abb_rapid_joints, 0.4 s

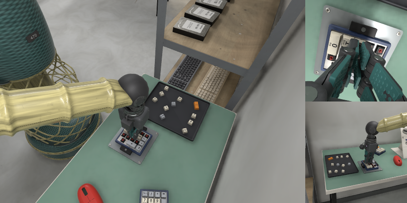R joints 115 38 55 103 106 68 -28, 746 -162 50, 0 0 -100, 100 -10 0, 5. Torso joints 541. Camera 905 -425 658, -21 55 -81, 92 39 3
MoveAbsJ [114.9,37.8,55.4,103.2,106.0,68.4,-28.2], vmax, fine, tool0;
g_MoveTo 5.2;
Set_torso [540.5];

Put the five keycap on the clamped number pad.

MoveAbsJ [116.5,38.0,56.1,103.3,107.2,69.9,-28.5], vmax, fine, tool0;
g_MoveTo 25.8;
